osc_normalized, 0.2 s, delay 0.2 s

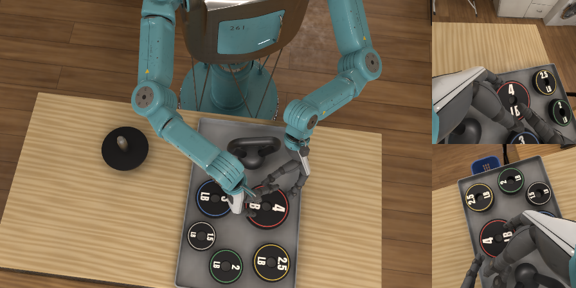R 659 -98 107, 1 79 -61, 31 -58 -75, 96, tips 15 -10 124, 21 102 125, 2 110 127. L 636 -42 102, 44 -72 -53, -27 -68 69, 96, tips 15 11 123, 22 -100 126, 4 -105 125. Base. Camera 906 -298 1313, -34 9 -94, 23 97 1

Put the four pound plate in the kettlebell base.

[0.012, -0.041, 0.022, 0.000, 0.000, 0.000, -1.00, 0.000, 0.000, 0.000, 0.000, 0.000, 0.000, 0.004, -0.010, -0.006, 0.002, 0.005, 0.020, 0.000, 0.000, 0.000, -1.00, 0.000, 0.000, 0.000, 0.000, -0.006, 0.002, 0.000, 0.000, 0.000, 0.000, -0.001, -0.001]
